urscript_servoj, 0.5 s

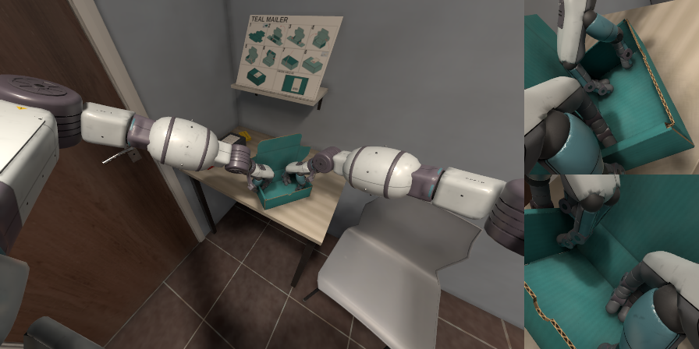R joints 103 26 -102 80 85 -34 -4, 794 57 802, 1 1 -100, 50 86 1, 41, tips 20 29 152, 29 91 154, 6 89 154. L joints 119 50 -122 109 47 -37 41, 712 195 826, 8 19 -98, -78 62 6, 9, tips 20 -35 152, 24 -73 153, 9 -55 81. Torso joints 462. Base. Head 18 44. Camera 198 24 1426, 69 22 -69, 30 -95 0
servoj([1.8014, 0.4464, -1.7869, 1.4039, 1.4822, -0.5877, -0.0768]) # right
rq_move(168) # right
set_thumb([0.020, 0.029, 0.152]) # right
set_index([0.029, 0.091, 0.154]) # right
set_middle([0.006, 0.089, 0.154]) # right
servoj([2.0713, 0.8715, -2.1357, 1.8966, 0.8251, -0.6506, 0.7164]) # left
rq_move(237) # left
set_thumb([0.020, -0.035, 0.152]) # left
set_index([0.024, -0.073, 0.153]) # left
set_middle([0.009, -0.055, 0.081]) # left
set_torso([0.462])
set_base([0.000, 0.000, 0.0000])
set_head([0.3061, 0.7639])

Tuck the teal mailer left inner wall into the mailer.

servoj([1.7789, 0.4369, -1.7899, 1.3786, 1.4863, -0.5727, -0.0992]) # right
rq_move(157) # right
set_thumb([0.022, 0.026, 0.153]) # right
set_middle([0.005, 0.091, 0.154]) # right
servoj([2.1013, 0.7744, -2.1844, 1.8158, 0.9700, -0.7081, 0.6654]) # left
rq_move(223) # left
set_thumb([0.021, -0.032, 0.152]) # left
set_index([0.023, -0.080, 0.153]) # left
set_middle([0.009, -0.055, 0.082]) # left
set_torso([0.460])
set_base([0.000, 0.000, -0.0011])
